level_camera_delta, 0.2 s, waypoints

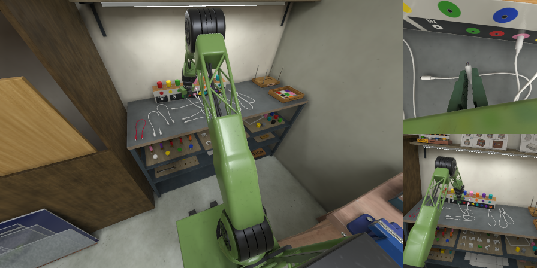R -130 589 1014, -18 93 31, 79 -5 61, 11. Base. Camera 648, 0 71 71, 100 0 0

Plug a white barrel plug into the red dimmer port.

R516505526505527507490 B500500500
